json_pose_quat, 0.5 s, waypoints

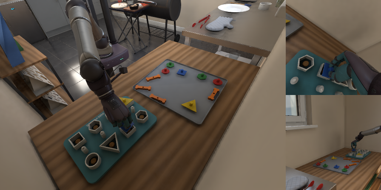R 698 -240 91, 0 0 -100, 100 0 0, 8, tips 15 32 124, 24 57 126, 6 55 125, -10 43 56, -22 41 52. Base. Camera 1000 -356 564, -56 41 -72, 64 77 -7
{"arm": {"position": [0.698, -0.240, 0.091], "rotation": [0.003, -0.708, -0.706, 0.000], "gripper": 0.008, "thumb": [0.015, 0.032, 0.124], "index": [0.024, 0.057, 0.126], "middle": [0.006, 0.055, 0.125], "ring": [-0.010, 0.043, 0.056], "little": [-0.022, 0.041, 0.052]}, "base": [0.000, 0.000, 0.000]}

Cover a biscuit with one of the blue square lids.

{"arm": {"position": [0.698, -0.239, 0.087], "rotation": [0.001, -0.721, -0.693, -0.001], "gripper": 0.000, "thumb": [0.016, 0.039, 0.122], "index": [0.022, 0.050, 0.123], "middle": [0.006, 0.053, 0.124], "little": [-0.021, 0.041, 0.053]}}
